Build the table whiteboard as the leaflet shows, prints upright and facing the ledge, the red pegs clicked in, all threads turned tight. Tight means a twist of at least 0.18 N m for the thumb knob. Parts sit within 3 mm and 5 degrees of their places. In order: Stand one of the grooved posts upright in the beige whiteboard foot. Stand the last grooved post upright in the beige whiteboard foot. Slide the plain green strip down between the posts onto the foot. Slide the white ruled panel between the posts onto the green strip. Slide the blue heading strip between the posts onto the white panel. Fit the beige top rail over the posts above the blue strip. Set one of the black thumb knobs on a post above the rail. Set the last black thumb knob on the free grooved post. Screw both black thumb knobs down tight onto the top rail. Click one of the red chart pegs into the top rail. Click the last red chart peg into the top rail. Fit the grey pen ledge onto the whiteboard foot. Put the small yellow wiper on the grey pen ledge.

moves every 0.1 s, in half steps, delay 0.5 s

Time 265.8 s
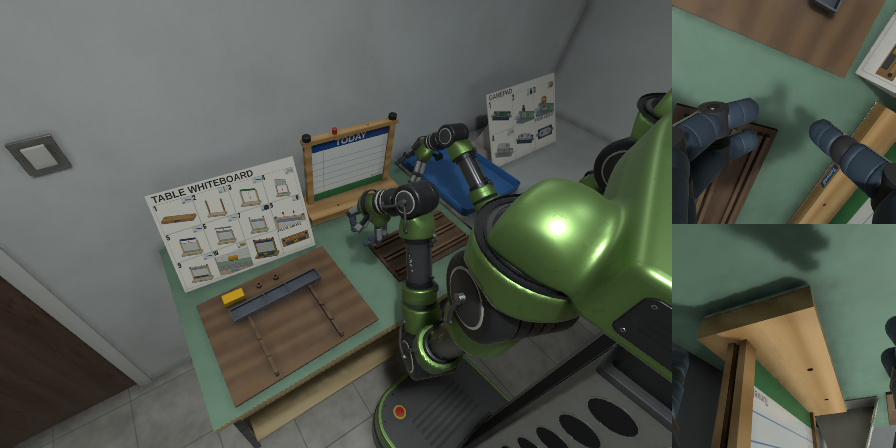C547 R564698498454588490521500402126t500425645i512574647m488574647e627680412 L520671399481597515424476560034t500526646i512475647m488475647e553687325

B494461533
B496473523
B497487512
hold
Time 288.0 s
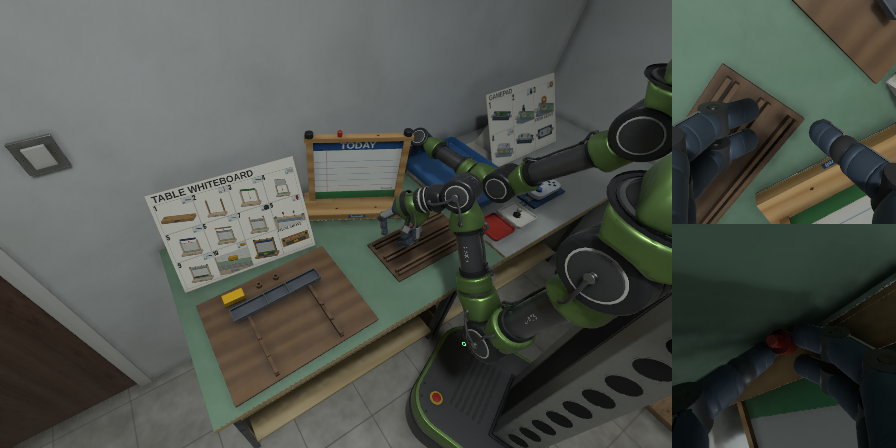C547 R543715498452560436563472427011t500486646i512514647m488513647e633670452 L540671398478597510412476540034t500526646i512475647m488475647e592687335

hold
Ri500491497
R502496500
R502494500
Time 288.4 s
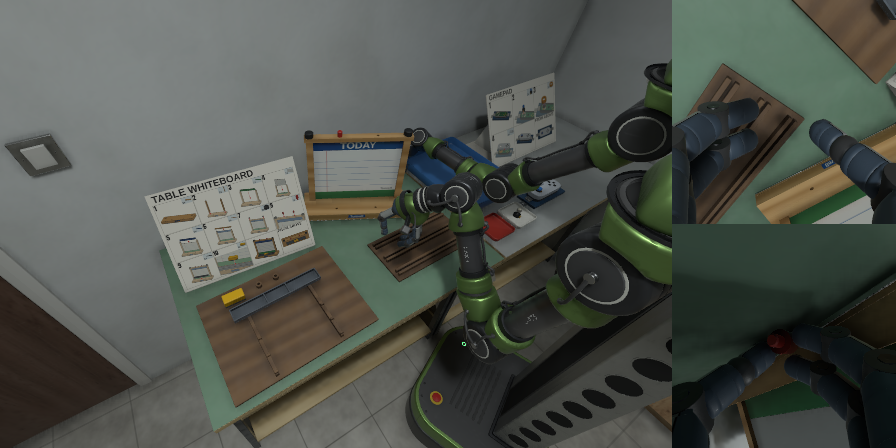C547 R543715498452560436563472427008t500485646i512514647m488507647e633670452 L540671398478597510412476540034t500526646i512475647m488475647e592687335

R502490502
R503484504
R505480507
R508476511
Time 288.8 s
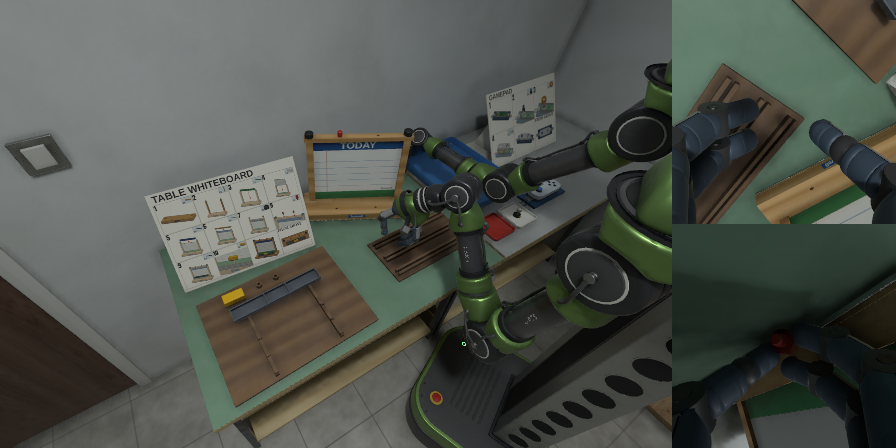C547 R543715498452560436563472427004t500488645i512514648m488504645e633670452 L540671398478597510412476540034t500526646i512475647m488475647e592687335

R509472515
R509468519
R507468519
R507472517
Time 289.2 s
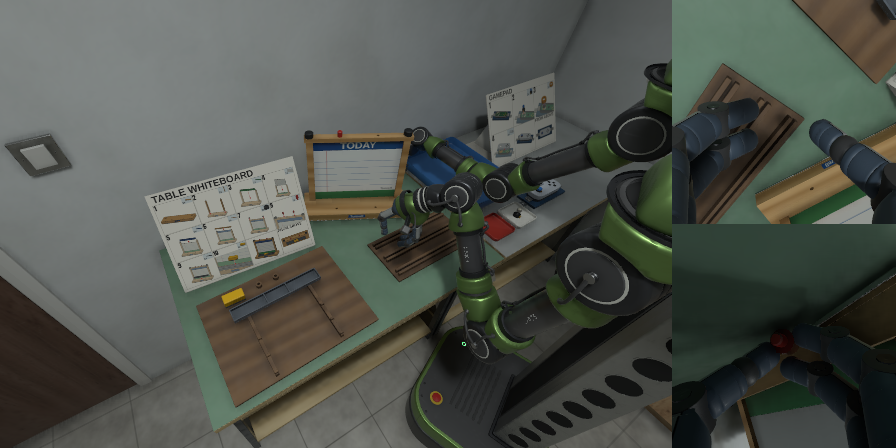C547 R543714498452561436563473427003t500488645i512514648m488504645e633670452 L540671398478597510412476540034t500526646i512475647m488475647e592687335

R506480511
R505488505
hold
R502496500
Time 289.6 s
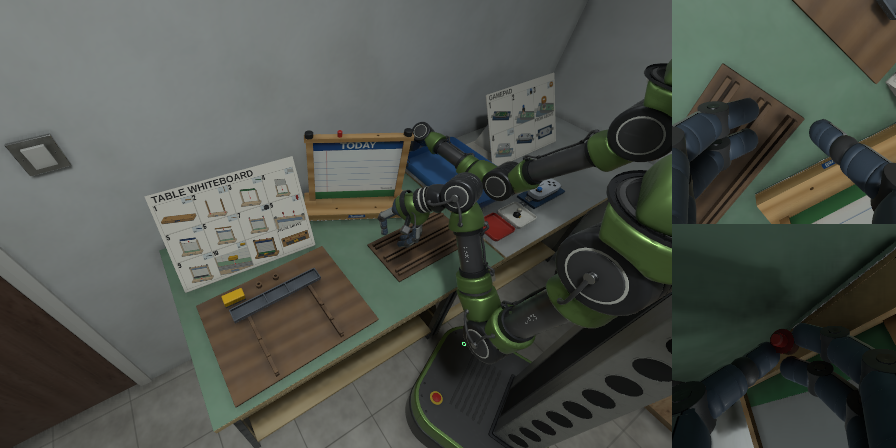C547 R544710501452560436563473427003t500488645i512514648m488504645e633669454 L540671398478597510412476540034t500526646i512475647m488475647e592687335

hold
hold
R500482498505502503500t500504499i500490496 L494504501500494500500t500502500i500498500m500498500
R498460500509504507500 L485510507502488498500
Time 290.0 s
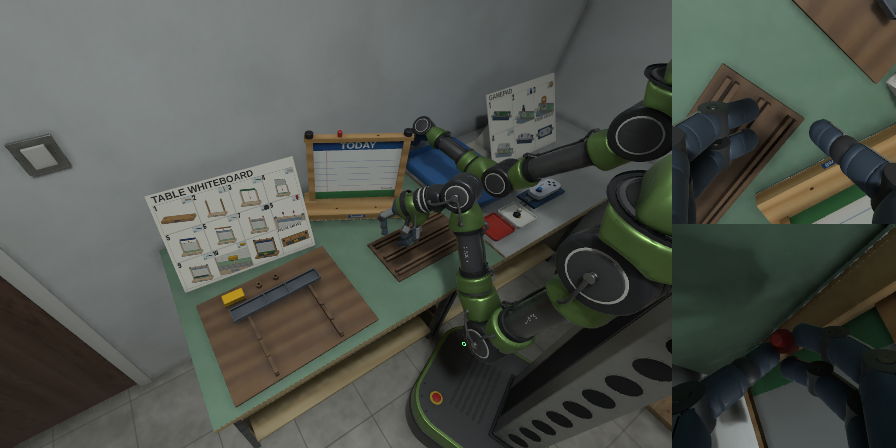C547 R545706503452560436563473427003t500488645i512514648m488504645e633668455 L540671398478597510412476540034t500526646i512475647m488475647e592687335

R498428500518506513500 L468518516501478496500
R498398502526508520500 L455526522501470492500
R498376500530510523500 L446534526501462492500
R500362498531510527500 L440538529502458489500
R501358494529510527500 L436540529503456491500
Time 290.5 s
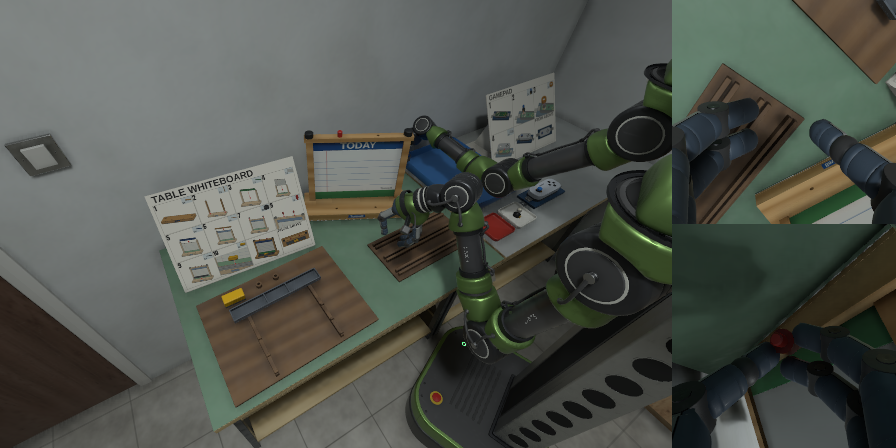C547 R545706504452561436563473427003t500488645i512514648m488504645e633668455 L539671398478597510411476540034t500526646i512475647m488475647e592687335

R504356489527508528500 L436538531503456491500
R505356483527508526500 L436538531501456492500
R506358475525508526500 L436538531502456489500
R506360466523508527500 L436540531502456489500
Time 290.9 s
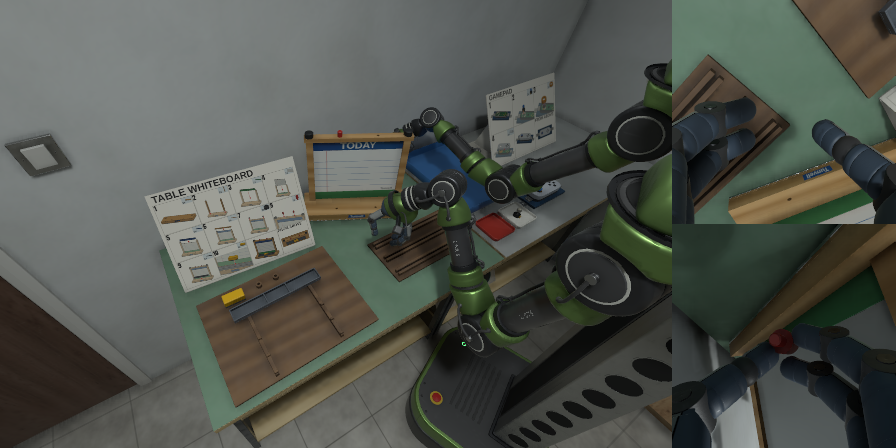C547 R544691505444563447561489422004t500488645i512514647m488504645e636672451 L533675402480598507406479526037t500528646i512473647m488473647e589686340

R509364456519508527500 L436540529502456489500
R508372442517506528500 L436538529501456492500
R510384427513504526500 L436538529501456492500
R509410409506502525500 L436538531503456491500
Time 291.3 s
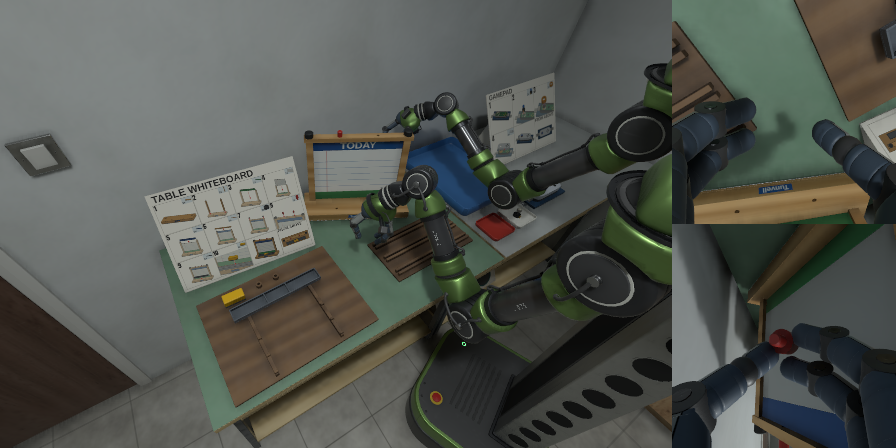C547 R544668504432562461557511418004t500488645i512514647m488504645e638674448 L522682407485599503401485501037t500528646i512473647m488473647e584683347

R508436393500502522500 L436538531503456491500
R504474380491500516500 L438538529503456491500
R503508374483498509500 L444534526503460491500
R501544376476496502500 L455528520503468493500
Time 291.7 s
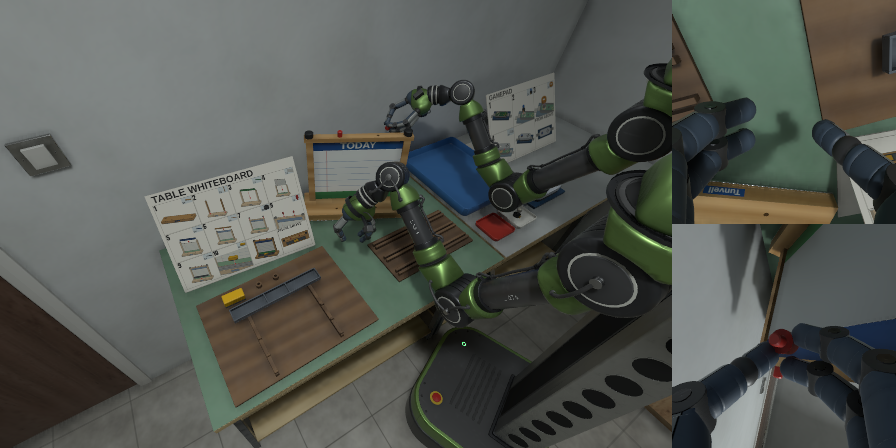C547 R545645498421554472550530418004t500488645i512514647m488504645e638675446 L512689413491600500404491475037t500528646i512473647m488473647e576678355

R498568383473494496500 L468518514501476496500
R494588393470496491500 L481510507
R487598403467498487500
R478606417467500483500
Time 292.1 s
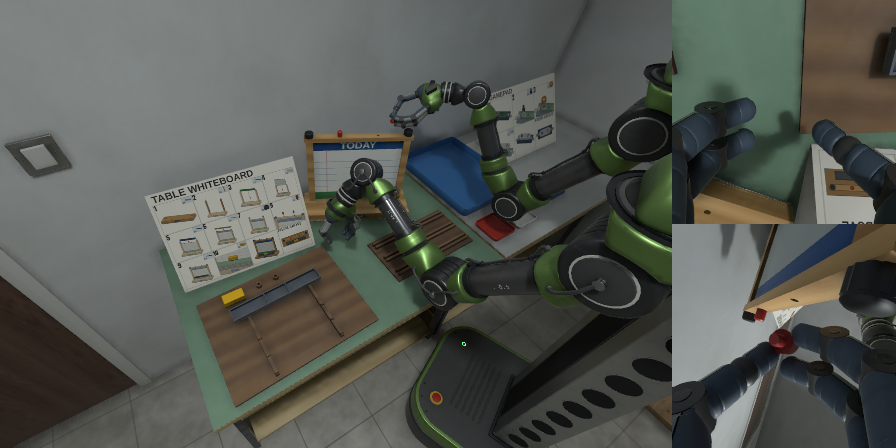C547 R546633482414544474544537418004t500488645i512514647m488504645e640679439 L501696418496600499413496451037t500528646i512473647m488473647e567672362

R464608429466504481500
R446610446470506479500
R432612461474508478500
R424612470478506475500
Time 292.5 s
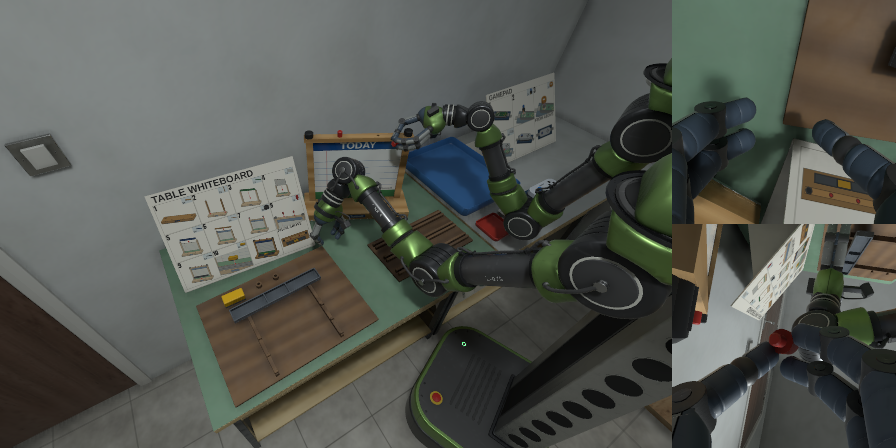C547 R546642462415541466546524414004t500488645i512514647m488504645e647685425 L494700421500600500421499438037t500528646i512473647m488473647e561666367

R423614475481506475500
R427616476483504472500
R433620477485502472500
R439622476487502472500
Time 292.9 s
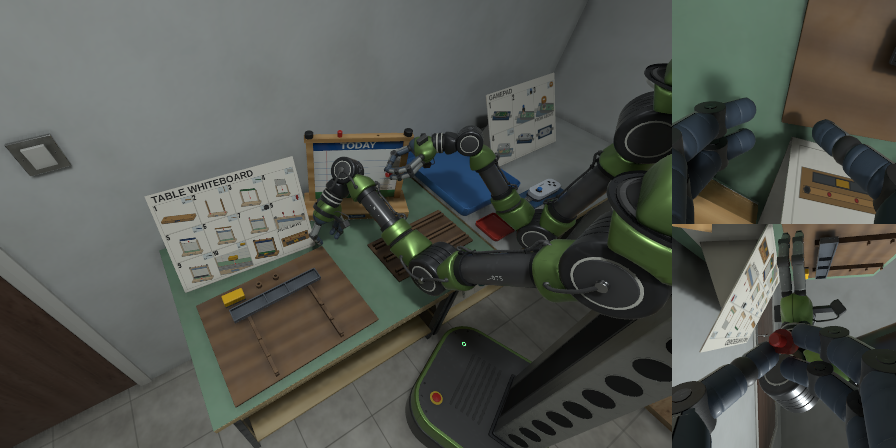C547 R541660450419542460546503411004t500488645i512514647m488504645e653687417 L494700421499600500422499438037t500528646i512473647m488473647e561666367

R445620473489502471500
R448610470491502473500
R450594468494502479500
R452570466498500486500
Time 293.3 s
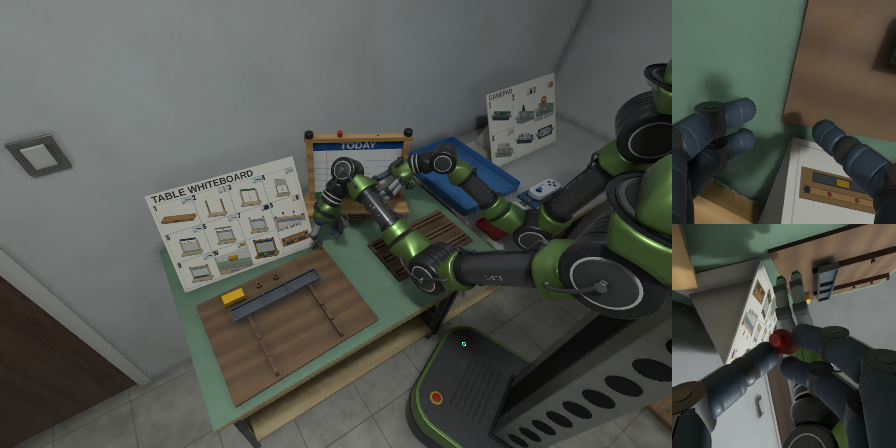C547 R528680445424548457542486410004t500488645i512514647m488504645e648686417 L494700421499600500422499438037t500528646i512473647m488473647e561666367

R455550465499500492500
R460532468
R467524473
R478516479
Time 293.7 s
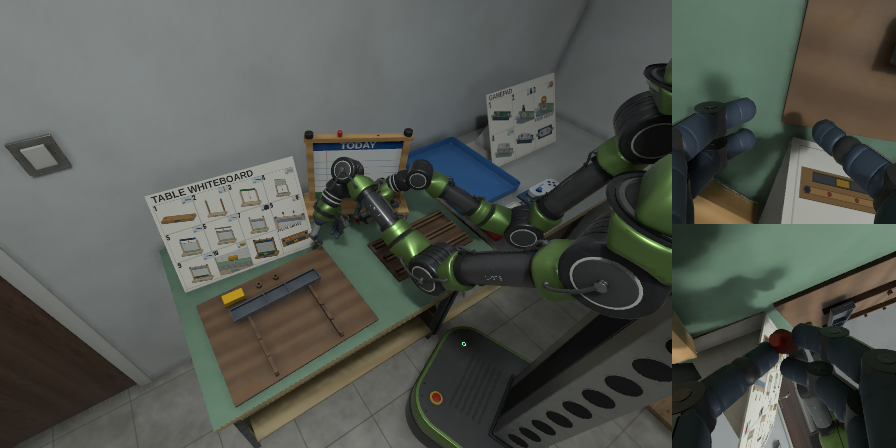C547 R518700441432556453538472412004t500488645i512514647m488504645e640684418 L494700421499600500422499438037t500528646i512473647m488473647e561666367

R487512486
hold
hold
hold
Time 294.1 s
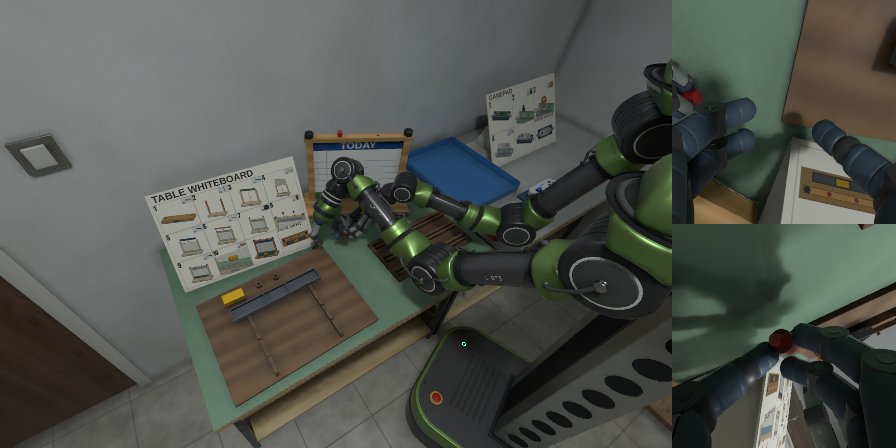C547 R510711435436560452536469412004t500488645i512514647m488504645e634682419 L494700421499600500422499438037t500528646i512473647m488473647e561666367

hold
hold
L502498500
R500498502 L502498502
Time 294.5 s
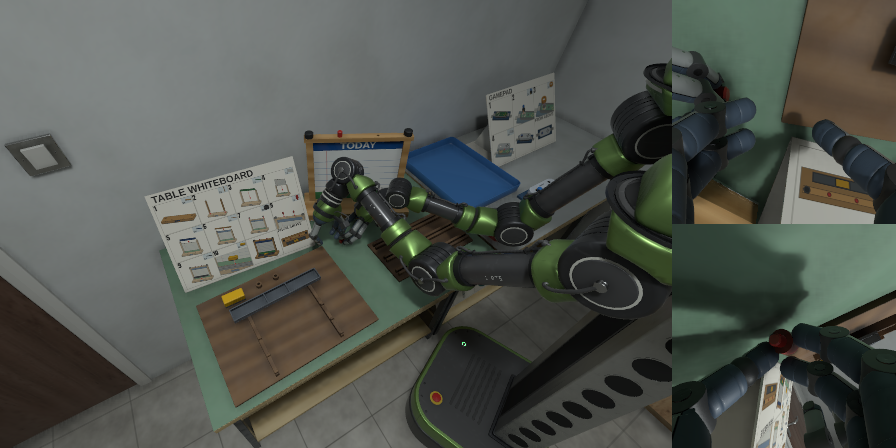C547 R507713432436560452536469412004t500488645i512514647m488504645e631681418 L494700421499600500422499438037t500528646i512473647m488473647e561666367

hold
hold
R502498500
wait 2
R502500498
R502502498
R502506500
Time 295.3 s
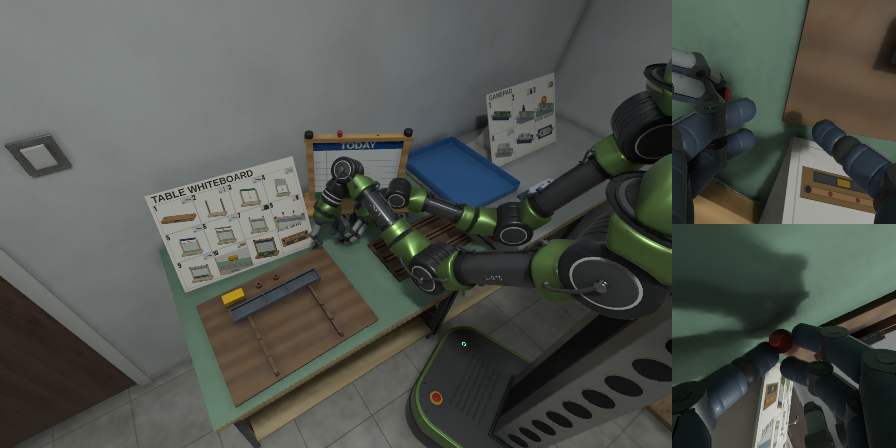C547 R507713433436560452536469412004t500488645i512514647m488504645e631681418 L494700422499600500422499438037t500528646i512473647m488473647e561666367

R502508500
R502506500
R502504500
hold
Rt500503499i500492497
Rt500501500i500497499
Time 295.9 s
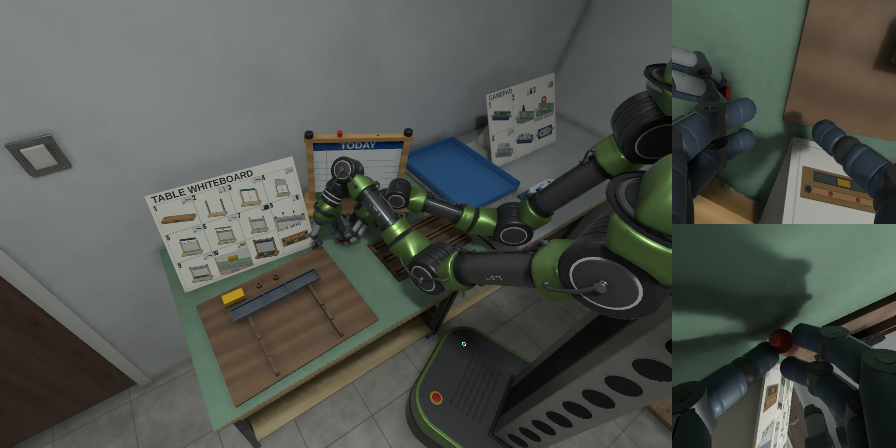C547 R507714433436560452536469412004t500488645i512514647m488504645e631681418 L494700422499600500422499438037t500528646i512473647m488473647e561666367

Rt500499500i500501500m500501500
Rt500498500i500502500m500503500
Rt500497500i500503500m500504500
Rt500496500i500504500m500505501
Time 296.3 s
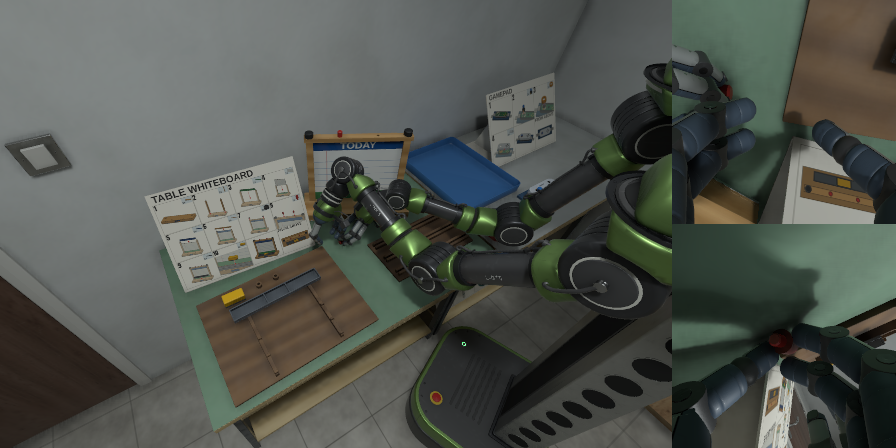C547 R507715433436560452536469412004t500488645i512514647m488504645e631681418 L494700422499600500422499438037t500528646i512473647m488473647e561666367

Rt500494500i500504499m500510501
Rt500494500i500502499m500510501
Rt500494500i500500499m500508501
hold
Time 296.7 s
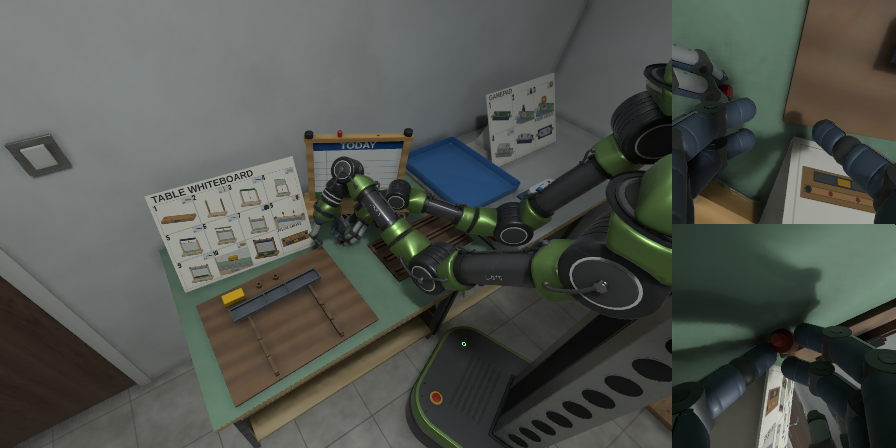C547 R507715433436560452536469412007t500486646i512516648m488505645e631681418 L494700421499600500422499438037t500528646i512473647m488473647e561666367

Rt500496500
R502496502t500496501
R507492503m500501500
R514482508
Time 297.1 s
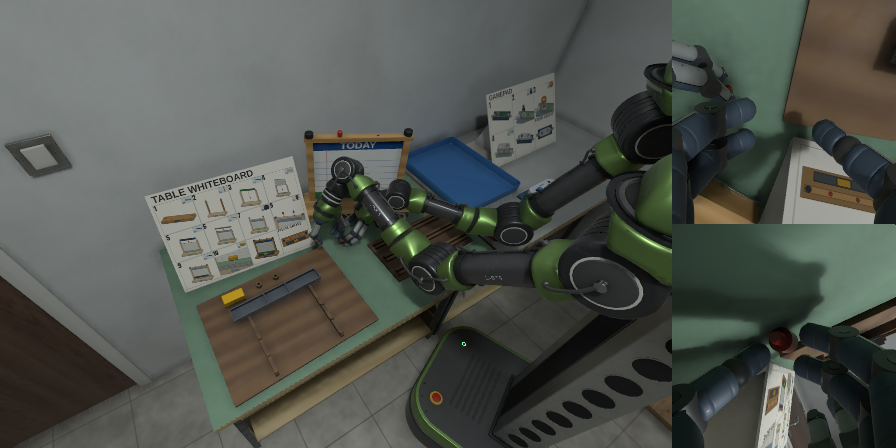C547 R507715433436560452536469412018t500482645i512519647m488515646e631681418 L494700421499600500422499438037t500528646i512473647m488473647e561666367

R523472514t500493500i500505500m500507500
R536464520498502500500t500496500i500507500m500507500
R548460522494506501500t500498500i500506500
R561464510486514502500m500503500
R570470492476522504500
